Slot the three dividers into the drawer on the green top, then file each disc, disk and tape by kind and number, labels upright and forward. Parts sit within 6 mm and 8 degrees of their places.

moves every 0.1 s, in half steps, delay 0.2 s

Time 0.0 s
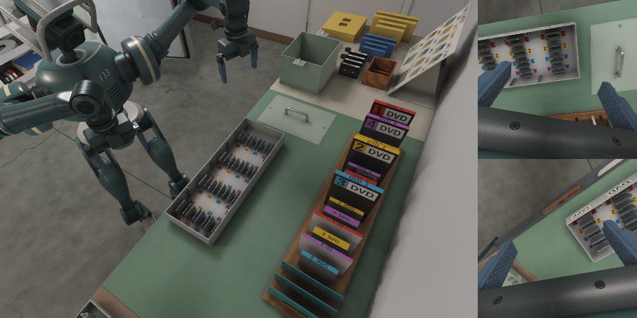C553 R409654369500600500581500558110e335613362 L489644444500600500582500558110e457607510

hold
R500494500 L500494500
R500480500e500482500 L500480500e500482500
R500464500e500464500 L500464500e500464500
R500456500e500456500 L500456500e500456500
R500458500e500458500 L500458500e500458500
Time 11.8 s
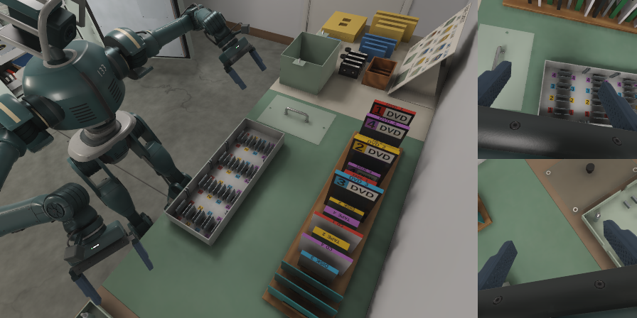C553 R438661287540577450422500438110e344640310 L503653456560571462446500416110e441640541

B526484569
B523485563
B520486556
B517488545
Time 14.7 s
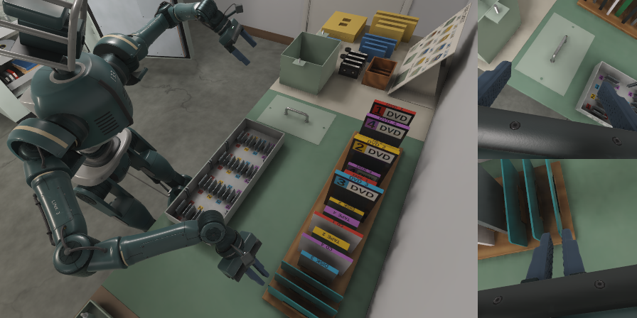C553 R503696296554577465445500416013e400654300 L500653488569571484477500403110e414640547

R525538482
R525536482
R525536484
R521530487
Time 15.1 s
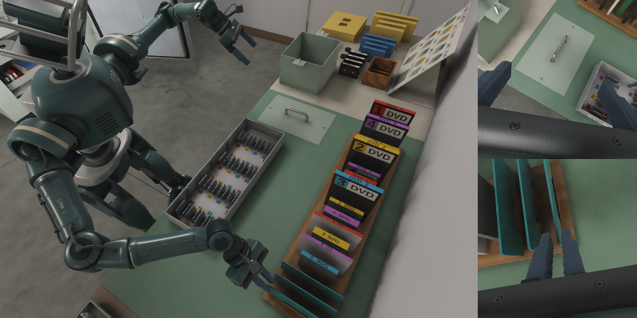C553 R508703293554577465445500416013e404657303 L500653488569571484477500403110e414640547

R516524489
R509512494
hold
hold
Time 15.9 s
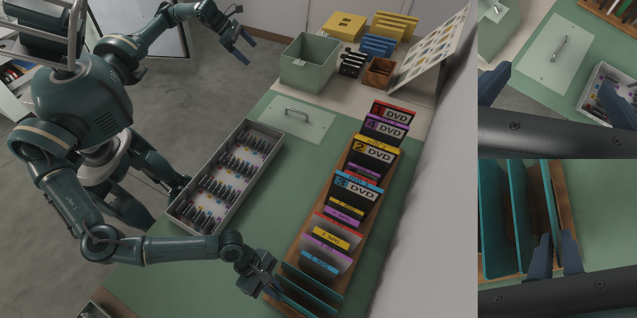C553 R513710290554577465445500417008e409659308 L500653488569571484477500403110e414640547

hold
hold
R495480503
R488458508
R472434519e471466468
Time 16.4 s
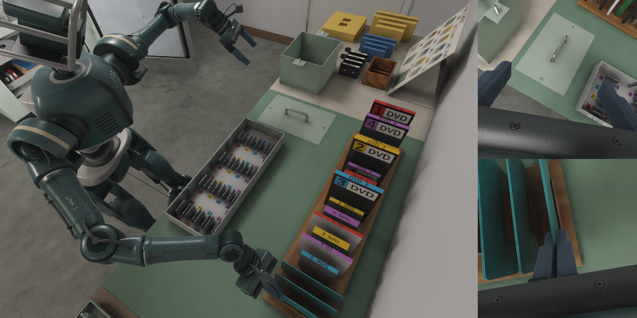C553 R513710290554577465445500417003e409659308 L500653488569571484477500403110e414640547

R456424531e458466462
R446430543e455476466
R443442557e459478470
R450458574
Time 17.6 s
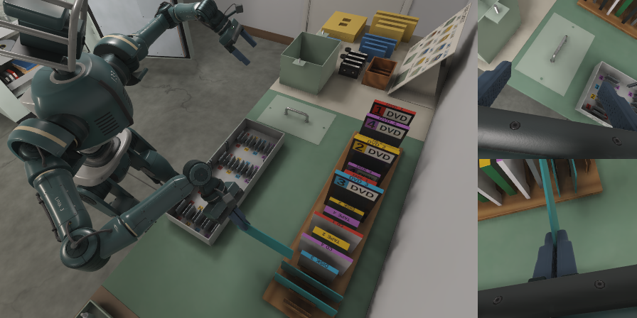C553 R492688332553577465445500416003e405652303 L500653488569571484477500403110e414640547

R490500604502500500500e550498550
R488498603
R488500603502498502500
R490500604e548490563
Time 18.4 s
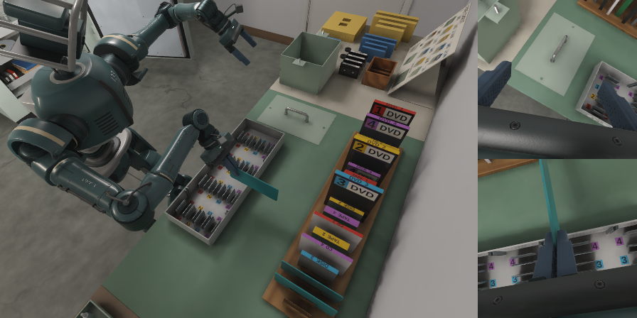C553 R486688378551579467446500416003e427650328 L500653488569571484477500403110e414640547

R488500603e529474586
R488498603502498500500e523488589
R488500601502498502500e517480588
R489506596e511480589
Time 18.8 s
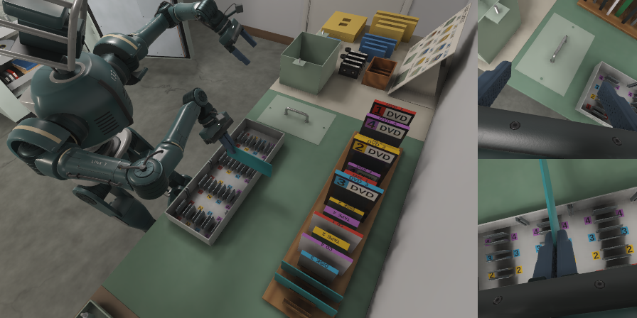C553 R483688401550580468446500416003e434644347 L500653488569571484477500403110e414640547

R491510584
R495520554
R496526524
R499518506502500500500
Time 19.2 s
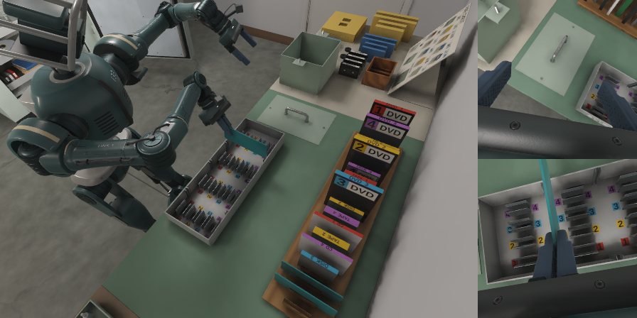C553 R480689422549581468446500416003e436641366 L500653488569571484477500403110e414640547

R500506502
hold
hold
R500508500
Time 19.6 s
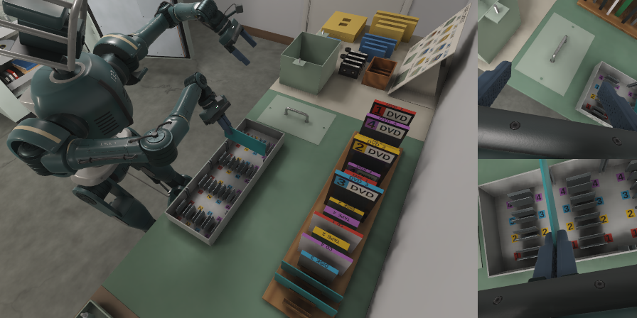C553 R480693425549581469446500416003e436644369 L500653488569571484477500403110e414640547

R500518500
R500520500
R502514500
R502512498
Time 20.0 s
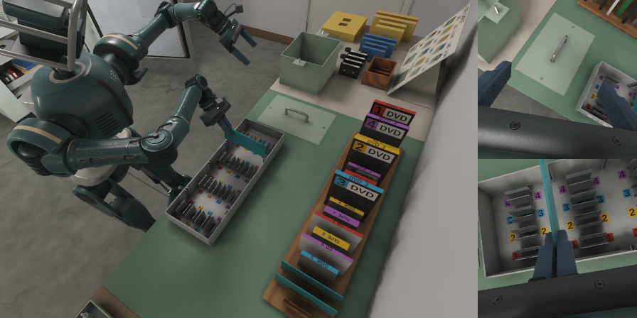C553 R480696425549581469446500416003e436645369 L500653488569571484477500403110e414640547

R505512497498500498500
R503514496497500495500
R498518500497500495500
R498534502495500493500
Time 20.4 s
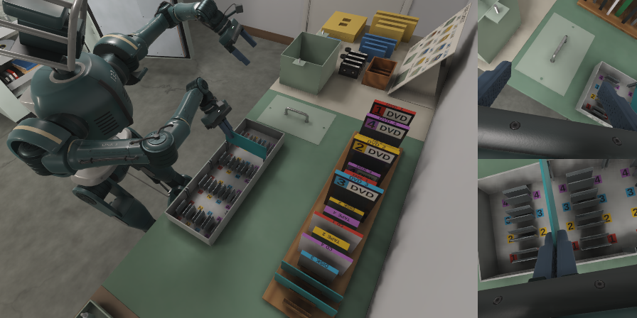C553 R480699425550581468446500416003e436646369 L500653488569571484477500403110e414640547

R497548504494500491500
R498548502
R498540500
R500526500
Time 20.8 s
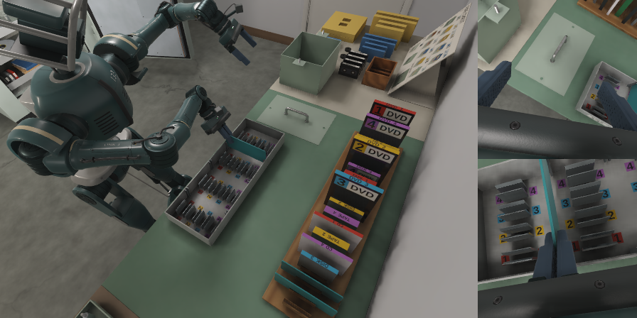C553 R480707425554577465446500416003e435650371 L500653488569571484477500403110e414640547

R500512500
R500504500
hold
hold
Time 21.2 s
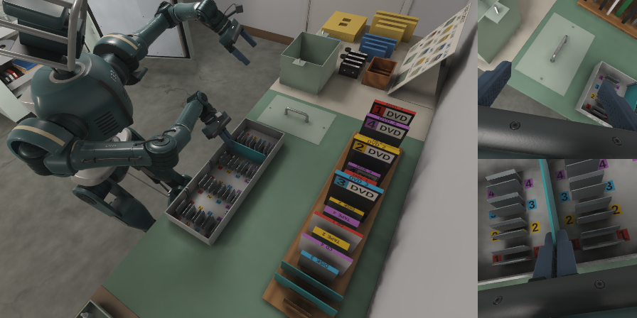C553 R480712425554577465446500416003e435653372 L500653488569571484477500403110e414640547

R500502500500500500510
hold
hold
hold
R493490505
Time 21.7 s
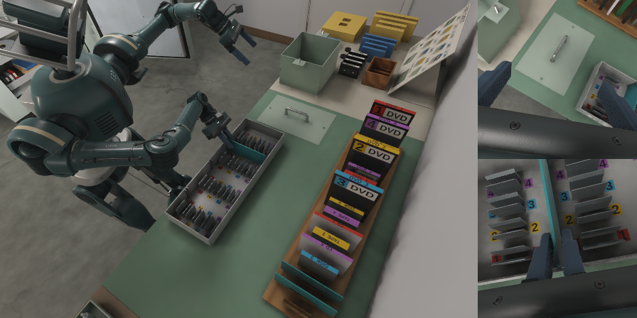C553 R480712425554577465446500416013e435653372 L500653488569571484477500403110e414640547

R482474511
R474452512
R473428501
R486418477
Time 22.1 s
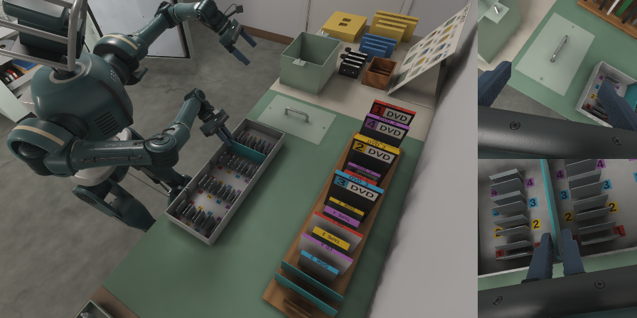C553 R477708426554577465446500416013e435652373 L500653488569571484477500403110e414640547

R503422448e505442446
R518434424e500432431
R524446413
R525458407
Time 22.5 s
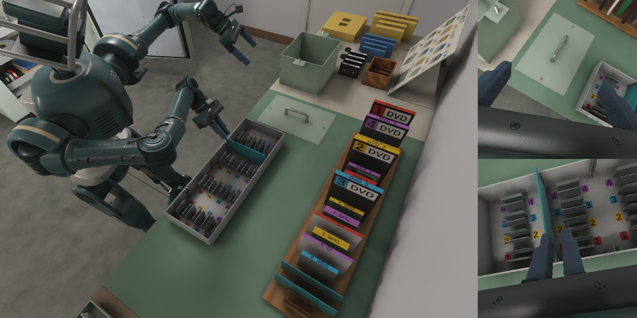C553 R475691419555576466446500416013e436642366 L500653488569571484477500403110e414640547

R525472405
R528484399
R528496399
R526504399
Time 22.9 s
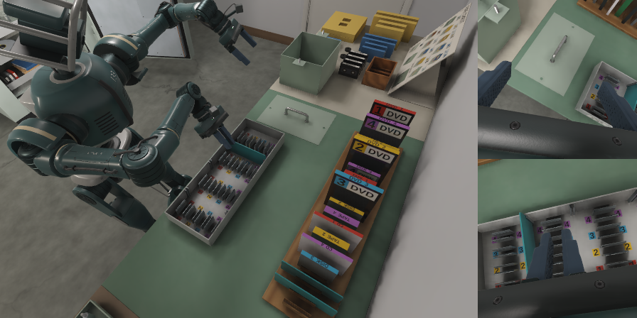C553 R481683398554577466446500416013e434634347 L500653488569571484477500403110e414640547

R526512399500502500500
R528516399
R528516399
R526516397
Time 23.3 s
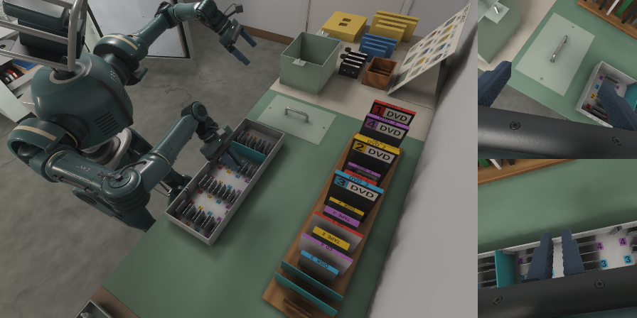C553 R488684376554577465446500416013e427634329 L500653488569571484477500403110e414640547

R526516401
R528516399
R526516399
R526518399
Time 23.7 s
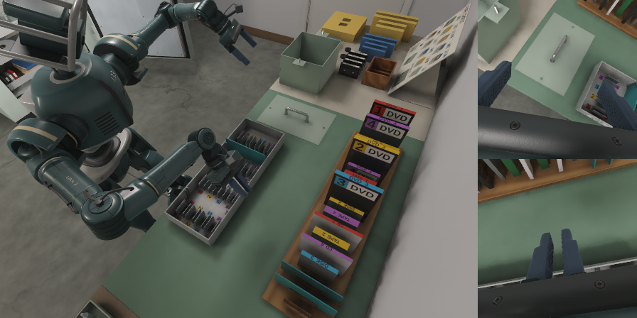C553 R495688353554577465446500416013e419637316 L500653488569571484477500403110e414640547

R526516399
R526516401
R526516401
R525516403
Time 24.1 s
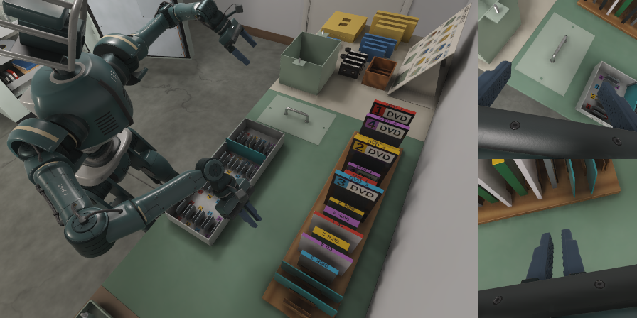C553 R501691331554577465446500416013e411639307 L500653488569571484477500403110e414640547

R525514407498502498500e490502490
R520512424e493500495
R516506446
R510504469
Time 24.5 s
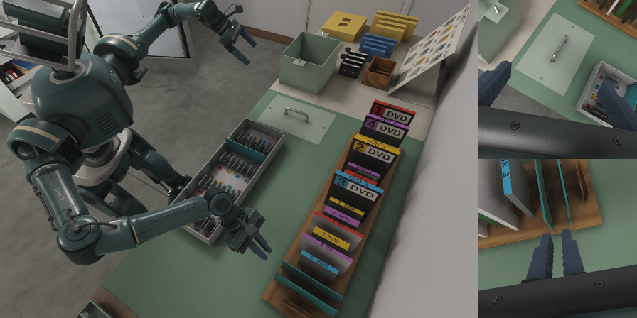C553 R507695310554576464445500417013e407641304 L500653488569571484477500403110e414640547

hold
hold
hold
hold
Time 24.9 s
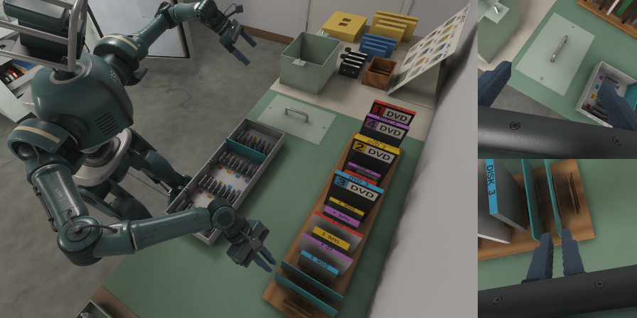C553 R509696304554576464445500417013e407642304 L500653488569571484477500403110e414640547

R509514494
R519528487
R523536484
R525536482
R525536484
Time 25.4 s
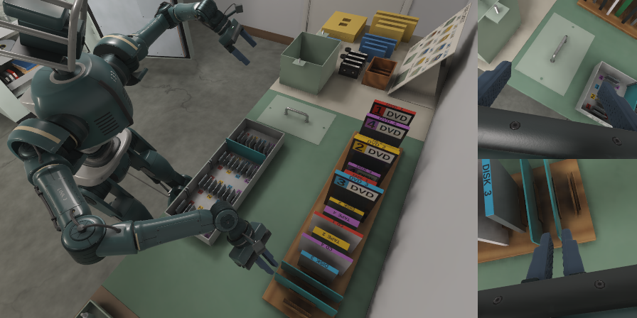C553 R511699303554576464445500417013e409644305 L500653488569571484477500403110e414640547

R525534484
R521530485
R516524489
R509514494
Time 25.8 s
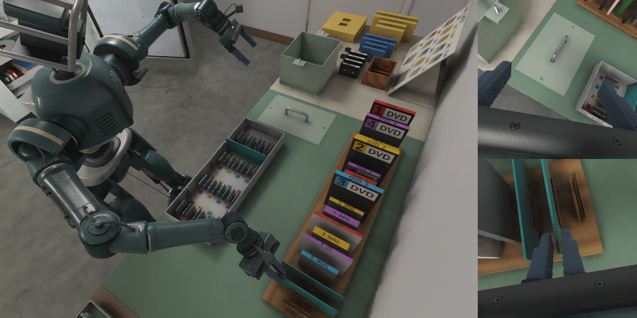C553 R516707299554576464445500417013e414649310 L500653488569571484477500403110e414640547

R502504498
hold
R500498500500500500487
hold
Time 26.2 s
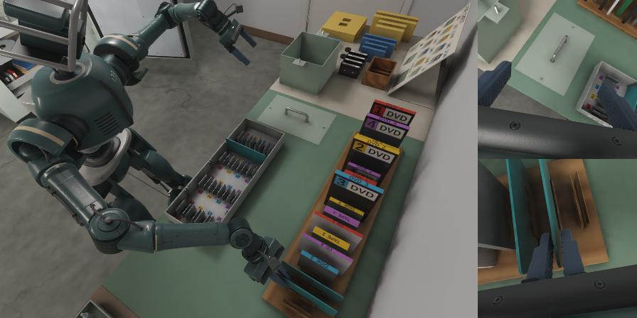C553 R519710298554576464445500417013e416651313 L500653488569571484477500403110e414640547

R500500500
hold
hold
hold
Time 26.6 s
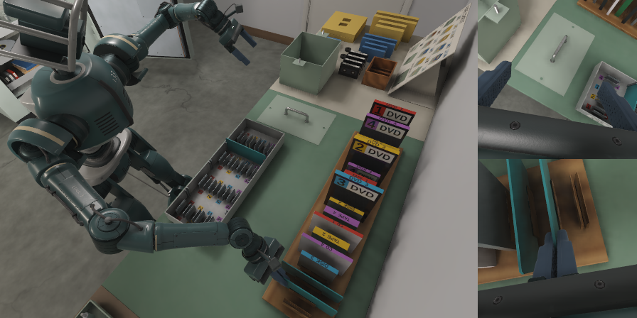C553 R519710298554576464445500417003e416651313 L500653488569571484477500403110e414640547

R493478505
R484456511
R463442526
R440444542
R422458551
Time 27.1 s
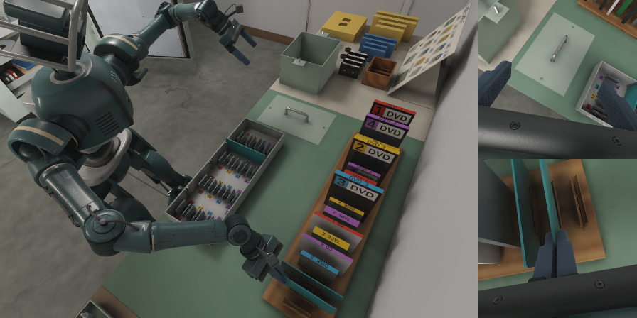C553 R517706299554576464445500417003e414648310 L500653488569571484477500403110e414640547

R413474558e448476460
R410482561
R412482564
R420484571
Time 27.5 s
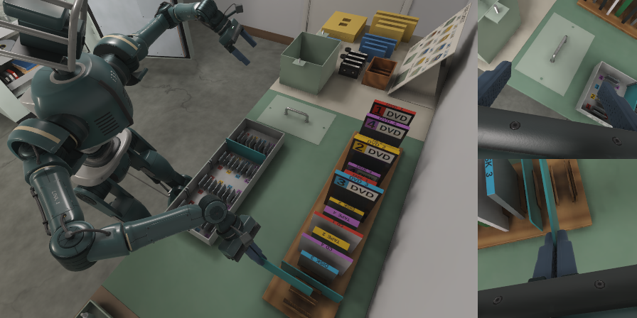C553 R501696310554576464445500417003e402642300 L500653488569571484477500403110e414640547

R433486582502500502500
R451492595e520492512
R465496604502500502500e544492526
R475500609e560496539
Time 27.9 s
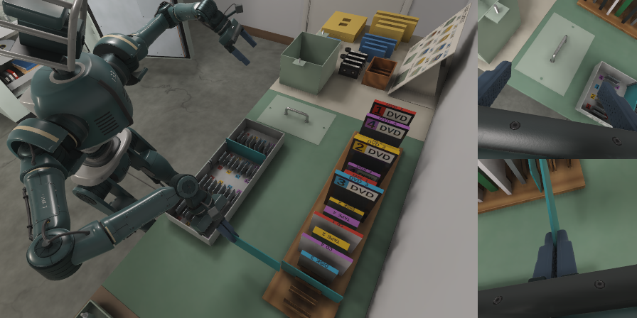C553 R483693325554576465445500417003e396640296 L500653488569571484477500403110e414640547

R481500608502498502500
R481502608502498502500
R480502610502500502500
R481500608502500502500e565502568 Le500502500
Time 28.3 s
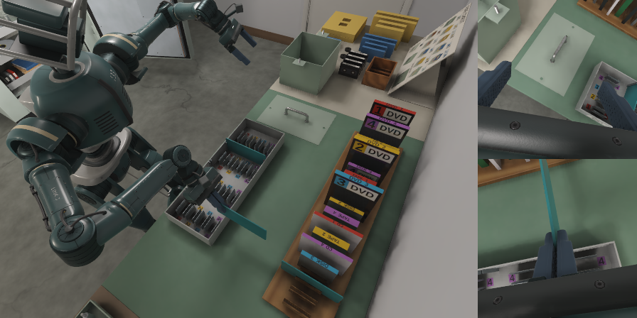C553 R476692348553577466445500416003e407639304 L500652488569571484477500403110e414639547

R481500608502498502500e562498574
R481500608502498502500
R481498606502500502500
R482500604502500502500e547492590 Le500500498
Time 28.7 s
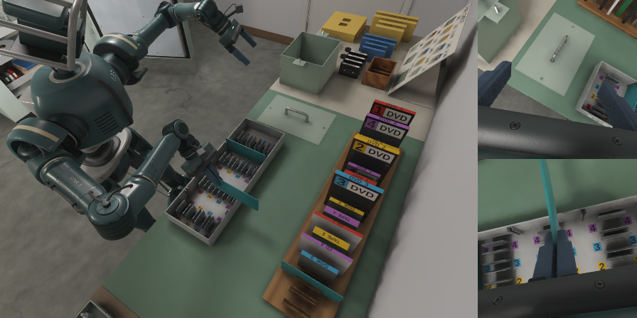C553 R471693372552579467446500416003e422640319 L500653488569571484477500403110e414640547

R483500596502498502500e538474586
R487500573e525472567
R490500547502500500500e514476547
R496498522e506484523
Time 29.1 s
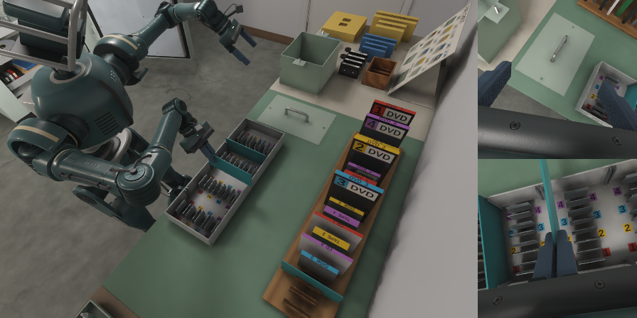C553 R466693395550580468446500416003e432638339 L500653488569571484477500403110e414640547

R499500506e501490506
Re500496502
hold
R500500500
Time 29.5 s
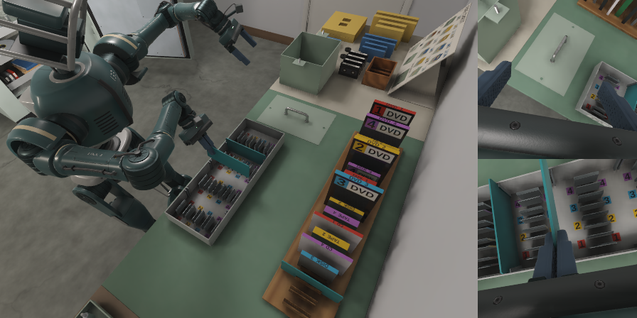C553 R465693402550581468446500416003e433635345 L500653488569571484477500403110e414640547

R500510500
R500518500
R500518500
R500516500
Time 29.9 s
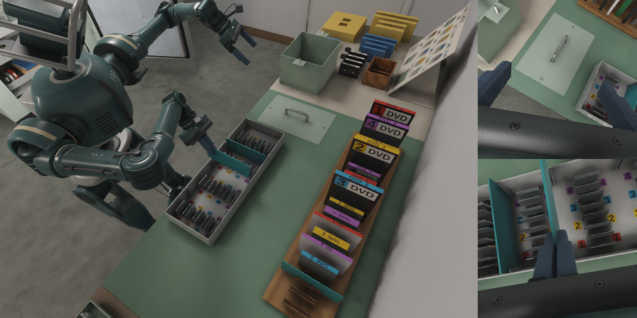C553 R465694402550581468446500416003e433635345 L500653488569571484477500403110e414640547

R502514498
R505512497
R502514498498500498500
R498518502497500495500
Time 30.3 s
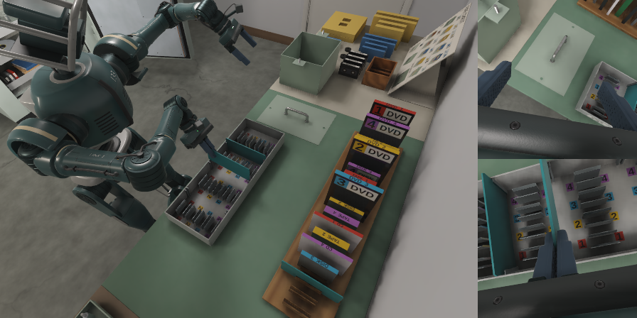C553 R465697402550581468446500416003e434637346 L500653488569571484477500403110e414640547

R498534502494500491500
R495548503494500491500
R498548502
R500538500
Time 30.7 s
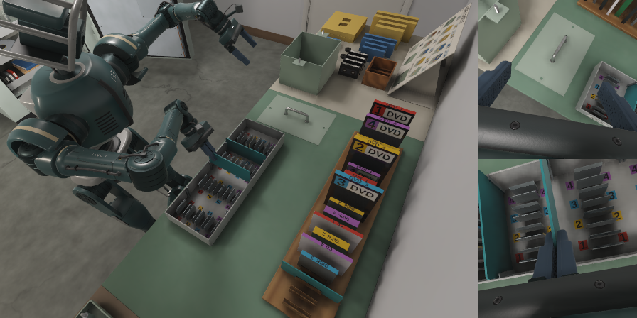C553 R465702402553578466446500416003e434640348 L500653488569571484477500403110e414640547

R500526500
R500514500
hold
hold
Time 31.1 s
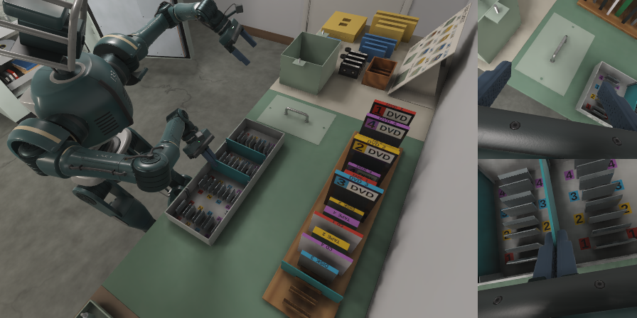C553 R465711402555576465446500416003e435645350 L500653488569571484477500403110e414640547

R498502500500500500510
hold
R500500500
hold
